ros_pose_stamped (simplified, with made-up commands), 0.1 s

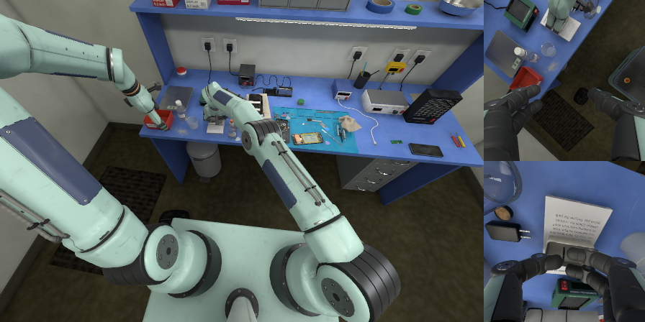R 783 230 31, 38 12 -92, -19 98 5, 4, tips 0 -14 159, 15 13 160, -15 13 161. L 559 410 251, 25 -3 -97, -74 -65 -18, 85, tips 0 55 177, 15 -53 178, -15 -53 178. Camera 38 8 829, 52 6 -85, 11 -99 0
right_pose: {position: {x: 0.7834, y: 0.2296, z: 0.0312}, orientation: {x: -0.087, y: 0.975, z: 0.044, w: 0.200}}
right_gripper: {position: 0.0044}
right_thumb: {thumb_x: 0.0000, thumb_y: -0.0142, thumb_z: 0.1586}
right_index: {index_x: 0.0152, index_y: 0.0127, index_z: 0.1604}
right_middle: {middle_x: -0.0152, middle_y: 0.0127, middle_z: 0.1606}
left_pose: {position: {x: 0.5592, y: 0.4101, z: 0.2513}, orientation: {x: -0.899, y: 0.418, z: -0.122, w: 0.042}}
left_gripper: {position: 0.0848}
left_thumb: {thumb_x: 0.0000, thumb_y: 0.0546, thumb_z: 0.1770}
left_index: {index_x: 0.0152, index_y: -0.0528, index_z: 0.1779}
left_middle: {middle_x: -0.0152, middle_y: -0.0528, middle_z: 0.1779}

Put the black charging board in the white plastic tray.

right_pose: {position: {x: 0.7837, y: 0.2282, z: 0.0319}, orientation: {x: -0.086, y: 0.975, z: 0.044, w: 0.200}}
right_thumb: {thumb_x: 0.0000, thumb_y: -0.0143, thumb_z: 0.1586}
right_index: {index_x: 0.0152, index_y: 0.0129, index_z: 0.1604}
right_middle: {middle_x: -0.0152, middle_y: 0.0129, middle_z: 0.1605}
left_pose: {position: {x: 0.5592, y: 0.4100, z: 0.2513}, orientation: {x: -0.899, y: 0.418, z: -0.122, w: 0.042}}
left_gripper: {position: 0.0853}
left_thumb: {thumb_x: 0.0000, thumb_y: 0.0544, thumb_z: 0.1770}
left_index: {index_x: 0.0152, index_y: -0.0524, index_z: 0.1783}
left_middle: {middle_x: -0.0152, middle_y: -0.0524, middle_z: 0.1783}
